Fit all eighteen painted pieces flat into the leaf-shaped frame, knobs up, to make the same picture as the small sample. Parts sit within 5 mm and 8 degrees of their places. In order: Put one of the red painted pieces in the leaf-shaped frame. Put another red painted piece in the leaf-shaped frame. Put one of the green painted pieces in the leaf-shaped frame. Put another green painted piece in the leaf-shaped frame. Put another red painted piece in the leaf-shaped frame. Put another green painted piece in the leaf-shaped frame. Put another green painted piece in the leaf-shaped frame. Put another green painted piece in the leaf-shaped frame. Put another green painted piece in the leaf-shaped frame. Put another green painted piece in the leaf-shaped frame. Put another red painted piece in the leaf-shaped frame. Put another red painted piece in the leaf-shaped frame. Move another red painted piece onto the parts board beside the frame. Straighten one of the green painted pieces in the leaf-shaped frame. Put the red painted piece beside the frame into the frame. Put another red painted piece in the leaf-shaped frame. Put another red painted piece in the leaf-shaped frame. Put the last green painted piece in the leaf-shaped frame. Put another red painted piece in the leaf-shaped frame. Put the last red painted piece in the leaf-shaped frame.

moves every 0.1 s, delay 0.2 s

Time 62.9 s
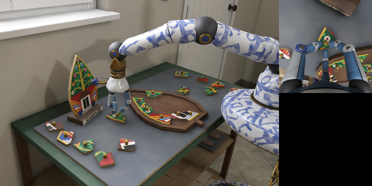C528 R487652498500600500556500583022t500481647i517509647m483510647e562562482

R500513500t500506500i495497500m505497500
R501508500t500506500i494497500
Rt500506500i494497500m505497500
R500501500t500506500i494497500m505497500
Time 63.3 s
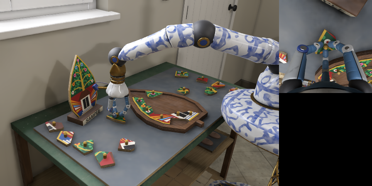C528 R487657498500600500556500583015t500485647i514508647m486508647e561565482

Rt500501499i498499499m505497499
Rt500503498i495497497m504498497
Rt500507496i491495495m508495495
R500500500t500510495i487493493m511494493
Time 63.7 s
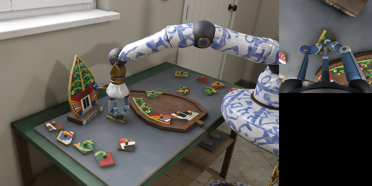C528 R487658498500600500556500583009t500488647i511506648m489506648e561566482

R500497500t500510495m512493493
R500492500
R500483500
R500477500
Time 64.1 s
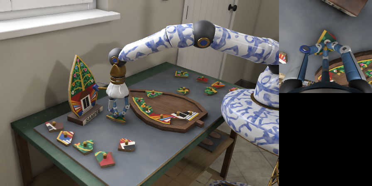C528 R487657498500600500556500583007t500489647i510506647m490506647e561566482

R500480500
R500488500
R500494500
hold
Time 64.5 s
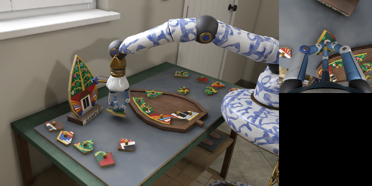C528 R487649498500600500556500583007t500489647i510506647m490506647e562561482

hold
hold
R503497502500497500500
R506494505500491500500
R514490511500479500500
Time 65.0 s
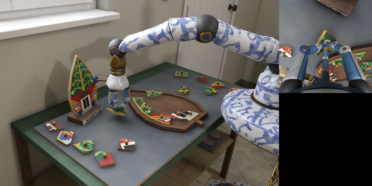C528 R487649498500600500556500583007t500489647i510506647m490506647e562561482

R522488517500467500500
R528491522499459500500
R530496524499455499500
R531498524500453499500e514475516
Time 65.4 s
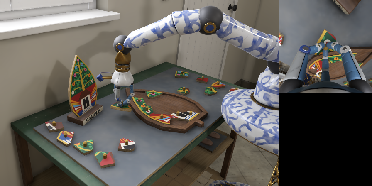C528 R493645502499600500529500596007t500489647i510506647m490506647e566552484

R531498524500453499500
R531499524500452499500
R531499525500453499500
R531499524499453500500
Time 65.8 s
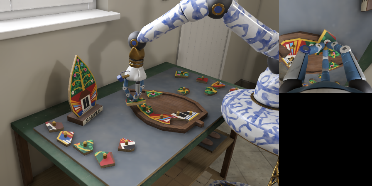C528 R505644511500600500470500595007t500489647i510506647m490506647e572540491

R531499524499453500500
R531499524500453499500
R530499524500453499500
R530499524499453499500i489492493
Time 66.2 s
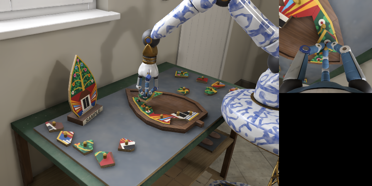C528 R520644523499600500411499546007t500489647i510506647m490506647e580532502

R531500524499453500500
R531500524499453500500
R530499524500453500500
R530500523500455500500
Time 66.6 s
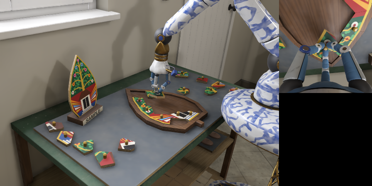C528 R534644533499600500403499477007t500489647i510505647m490506647e589527513

R528502522500458500500
R521509516500468499500
R513515510500479499500
R506515504500490500500
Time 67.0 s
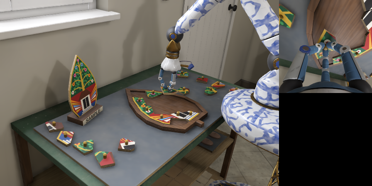C528 R547645543499600500438500421007t500489647i510505647m490506647e599524523

R502511502
R500506500
hold
R500500500
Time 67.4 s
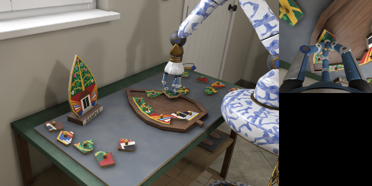C528 R550651546500600500455500411007t500489647i510505647m490506647e599526528

hold
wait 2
R501499501
R501500502
R501502502500501500500
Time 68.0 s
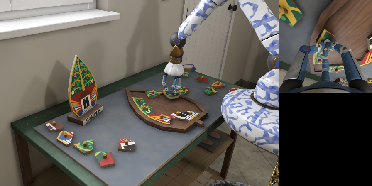C528 R550651546500600500454500411007t500489647i510505647m490506647e599527528

R500505501
R500507500
R500508500
R500508500
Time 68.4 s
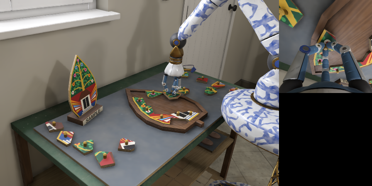C528 R550653547500600500453500411007t500489647i510505647m490506647e598527528

R500506501
R500503502500499500500
hold
hold
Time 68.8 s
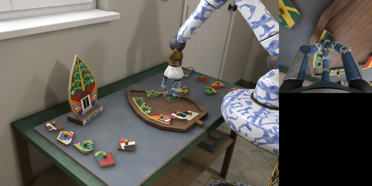C528 R550656547500600500454500411007t500489647i510505647m490506647e597529529

hold
Rt500504498i494497497m506496497
Rt500501500i499500500m501500500
R500499500t500499500i501500500m499500500
Rt500498500i501501500m499501500
Rt500498499i502501499m498501499
Rt500497499i502501499m498501499
R500500500t500497500i503502500m497502500
Rm498501500
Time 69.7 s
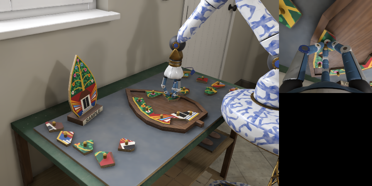C528 R550656547500600500454500411011t500487647i512507647m488507647e597529530

R500497500t500495500i505503500m496503500
R500493500t500495500m496503500
R500485500m496502500
R500477500t500498500i502501500
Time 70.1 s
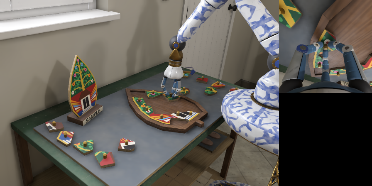C528 R550655547500600500454500411018t500483647i515509647m485509646e597529530

R504477505
R509486512e510492499
R517494523t500502499i498499499m502499499
R526498535t500505498i493496497m506497497
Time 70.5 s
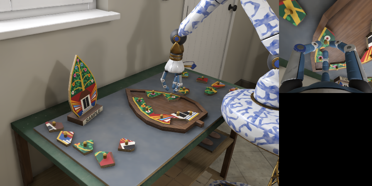C528 R551647548500600500454500411026t500479647i518510647m481511646e601525528

R532500543t500501500i498499500m501499500
R533502544t500502499i496498498m504498498
R527506535t500505498i494496497m507496497
R518512523t500499500i500500501m500500501
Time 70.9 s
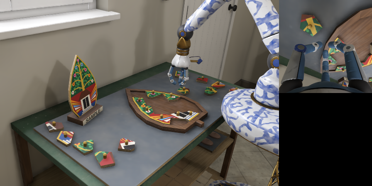C528 R561646561500600500454500411019t500482645i514508645m485509645e608524533

R509514512t500501500i498499500m501499500
R504511505t500496502i505503503m495503503
R501506501
hold
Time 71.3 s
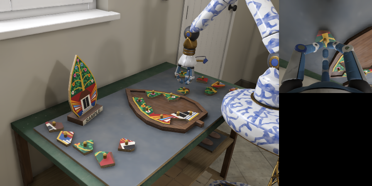C528 R570650572500600500454500411015t500483645i513507645m487507645e612527539

hold
Ri501501500
hold
R500502500
R500504500
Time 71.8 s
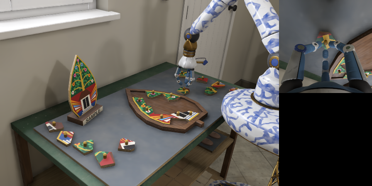C528 R570652573500600500454500411022t500481646i516509647m484509646e611528540

R500509500
R500514500
R500515500t500504500i496497500m504498500
R500511500
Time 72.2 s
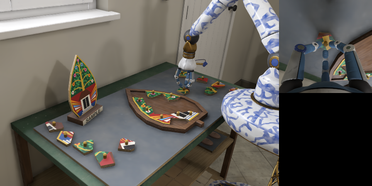C528 R570655572500600500454500411022t500481646i517510647m484509646e610529541

R500506500t500504500i496497500m504498500
Rt500504500i495498500m504497500
Rt500504500i495498500m504497500
Rt500504500i495498500m504497500
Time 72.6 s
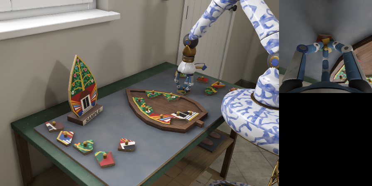C528 R570659573500600500454500411015t500484646i513507647m487508647e609532543

Rt500504500i500500499m500500499
R500501500t500501499i497498498m503499498
R500499500t500503498i492496496m508496496
R500495500t500506496i488493494m512493494
R500488500t500508496i487493493m512493493
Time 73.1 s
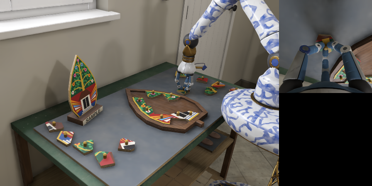C528 R570659573500600500454500411009t500488647i512506647m488506647e609532543

R500480500m512494494
R500478500
R500484500
R500492500i488495494
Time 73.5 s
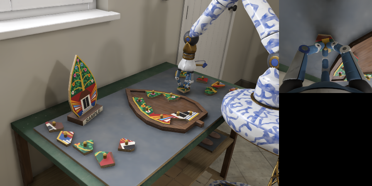C528 R570654572500600500454500411007t500488646i510505647m489505646e611529541

R500497500
hold
hold
R497497497500502500500
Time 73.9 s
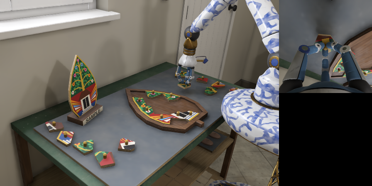C528 R570649572500600500454500411007t500488646i510505647m489505647e612527539

R493494491499506500500
R485490478499513500500
R477489466499520500500
R470492456499526500500
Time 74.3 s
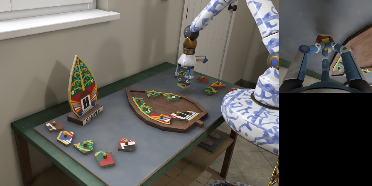C528 R569648571500600500451500413007t500488646i510505647m489505647e612526538

R467496451498529500500
R465498449498530500500
R466500450498530499500
R467501452498529499500
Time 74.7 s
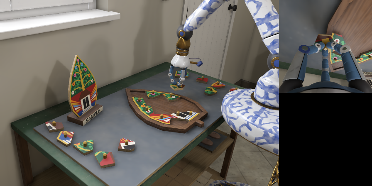C528 R556645553499600498423498436007t500488646i510505647m489505647e604523527

R470503456498527500500
R478509468498520500500
R487515481499512500500
R494515491499505500500
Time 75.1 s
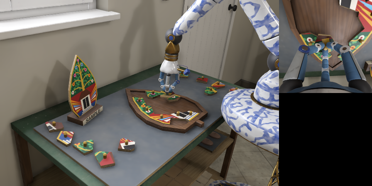C528 R542645532499600496403498474007t500488646i510505647m489505647e594524516

R499510497
hold
R500501501500500501500
R500500500
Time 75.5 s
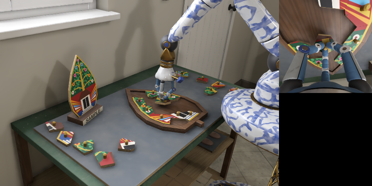C528 R538651527499600495401498485007t500488646i510505647m489505647e589527514

hold
R500500500500501500500
R500500500502505499500
R500500500503510498500
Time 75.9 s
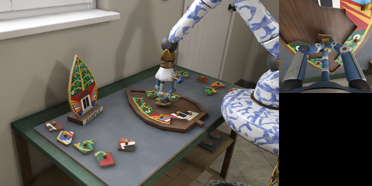C528 R538651527498600495401497485007t500488646i510505647m489505647e589527514

R500500499503513498500
R500501499503513499500
R500504499
R500507500501502500500
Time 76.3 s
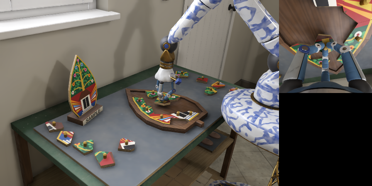C528 R538652527499600498400499498007t500488646i510505647m489505647e587527511

R500508501
R500507500
R501505500
R500503500
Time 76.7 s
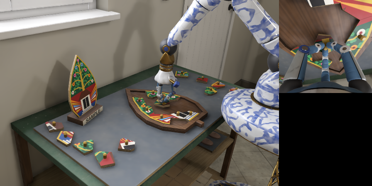C528 R538654527500600500400500504007t500488646i510505647m489505647e585529510

R500501500
hold
hold
Rt500504498i494497497m506498497
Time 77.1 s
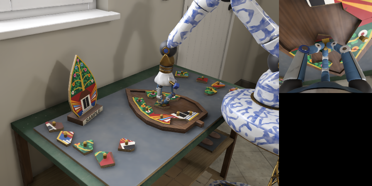C528 R538656527500600500400500504007t500488646i510505647m489505647e584529510

Rt500499500i499500500m501500500
Ri501501500m499500500
R500499500t500499500i501501500m499501500
Rt500498500i502501500m498501500
Rt500497500i502501500m498502500
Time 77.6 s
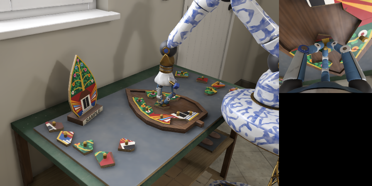C528 R538656527499600500400499504010t500487646i511506647m488506647e584529510

hold
Rt500499500i502502500m498502500
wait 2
R500497500t500495500i505503499m496503499
R500492500
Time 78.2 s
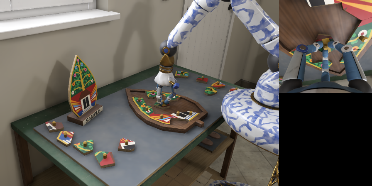C528 R538656527500600500400500504016t500484646i514508647m485508647e585529510

R500484501i504502500m497502500
R500476501
R503477508
R507487519
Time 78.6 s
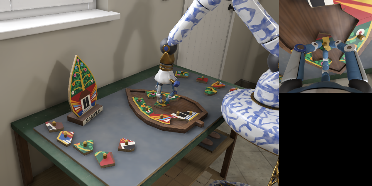C528 R538652527499600500400499504025t500479646i518510646m482510646e586527509

R512496534t500501500i498499499m502499499
R517499549t500505498i493496497m507496497
R520500557t500501500i498499499m502499499e507505525
R521500560t500503499i496497498m504497498
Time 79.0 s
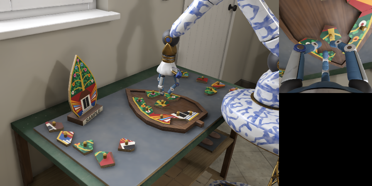C528 R541646535499600500400499504026t500479646i519511647m482511647e591524512

R521500560t500499502i502501502m498501502
R521500561t500501500i499499500m501499500
R521500561t500498501i502502502m497502502
R521501560t500499500
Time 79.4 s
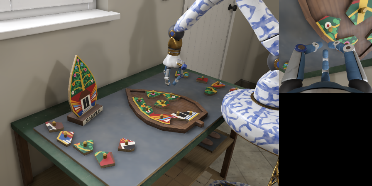C528 R550646560500600500400500504018t500482646i515508645m486508645e595527524

R522501560
R522500561
R521500560
R521500561
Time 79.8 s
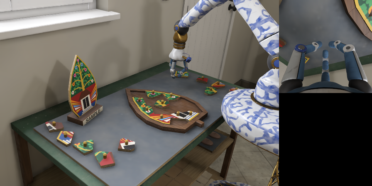C528 R560646587500600500400500504022t500481646i516510647m483510647e600533538

R521501560
R520501557
R517505547
R512511533
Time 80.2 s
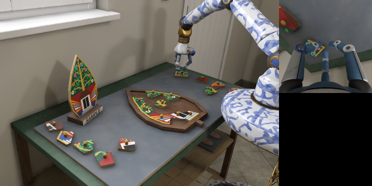C528 R570646613500600499400500504022t500481647i516510647m483510647e605545552

R506514518
R502511507
R500506502
hold
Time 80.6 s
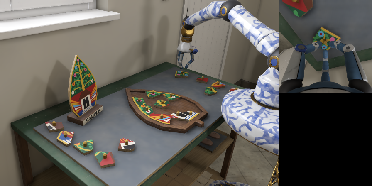C528 R576650628500600499400500504022t500481647i516510647m483510647e608558560

hold
hold
hold
hold
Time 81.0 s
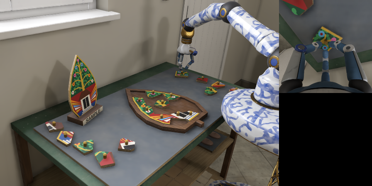C528 R576651628500600500400500504022t500481647i516510647m483510647e608559560

R499503499
R499506499
R500512499
R500515500t500503500i497498500m503498500
R500513500t500505500i495497500m505497500
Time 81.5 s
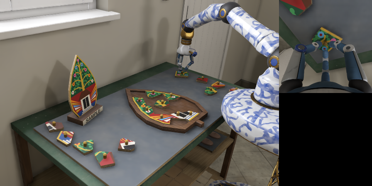C528 R575653628500600500400500504022t500481647i516510647m483510647e608560561

R500509500
Rt500505500i495497500m505497500
Rt500505500i495497500m505497500
Rt500505500i495497500m505497500
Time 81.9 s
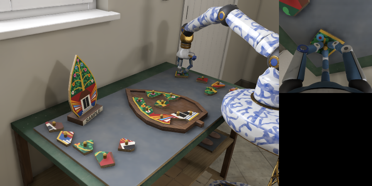C528 R575658628500600500400500504013t500485647i512507647m487507647e607563561

Rt500501499i497498498m503499498
Rt500504497i493496495m507496495
Rt500508495i489494493m511494493
R500496500t500509495i489493493m512493493
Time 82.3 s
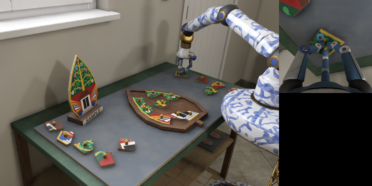C528 R575658628500600500400500504009t500487647i510506648m489506647e607563561

R500491500m511494494
R500483500t500508496
R500478500
R500481500
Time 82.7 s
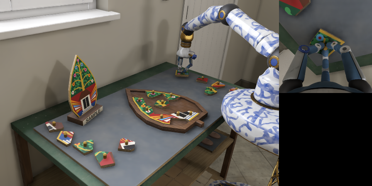C528 R575656628500600500400500504007t500488646i510506646m490506646e607562561

R500488500
R500495500
R500498500
hold
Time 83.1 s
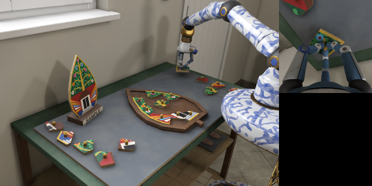C528 R575649628500600500400500504007t500488646i510506646m490506646e608558560

hold
R497497496500502500500
R492494490500506500500
R482490477500512500500
R472488465500518500500
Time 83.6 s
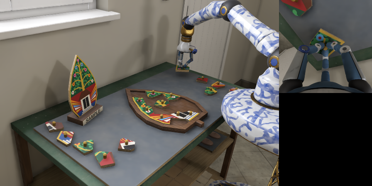C528 R574648627500600500400500506007t500488646i510506646m490506646e608557559

R464491455500522499500
R461496450499524499500
R459499449499525500500
R460499449500526500500
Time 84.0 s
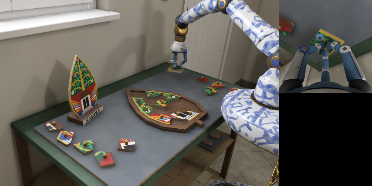C528 R561644611500600501406500534007t500488646i510506646m490506646e601548551

R460499449500526500500
R460499450500525500500
R460500450500525500500e475498466
R460500450500526500500e475501465
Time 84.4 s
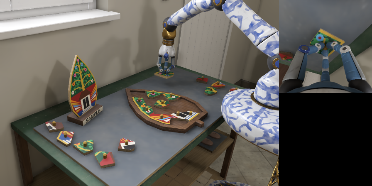C528 R543644589500600500426500567007t500488646i510506646m490506646e590542537

R460500449500526500500
R461500450500525500500
R461500452500524500500
R463502455500523500500
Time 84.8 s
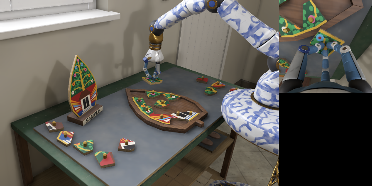C528 R527644570500600500452500588007t500488646i510506646m490506646e579542523

R473509466500518500500
R483515478500511501500
R493515490500505501500i489494494m510493494
R498511497
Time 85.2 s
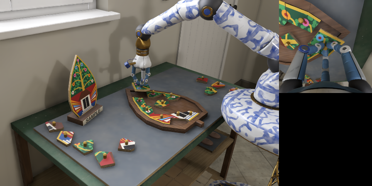C528 R511647551501600500484500599007t500488646i510506646m490506646e571547511

R500505500
hold
hold
hold
